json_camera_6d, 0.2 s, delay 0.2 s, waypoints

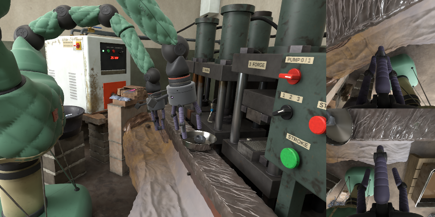R 74 66 636, 17 94 30, 68 11 -72, 70. L -19 88 982, 13 97 23, 26 19 -95, 25. Camera 529, 4 -97 -26
{"right": {"position": [0.074, 0.066, 0.636], "rotation": [0.709, -0.328, 0.624, 0.684, 0.110, -0.721], "gripper": 0.070}, "left": {"position": [-0.019, 0.088, 0.982], "rotation": [0.956, -0.181, 0.231, 0.264, 0.187, -0.946], "gripper": 0.025}}

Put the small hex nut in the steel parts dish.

{"right": {"position": [0.070, 0.067, 0.621], "rotation": [0.706, -0.317, 0.633, 0.690, 0.105, -0.716], "gripper": 0.070}, "left": {"position": [0.056, 0.075, 0.885], "rotation": [0.944, -0.242, 0.224, 0.264, 0.147, -0.953], "gripper": 0.014}}
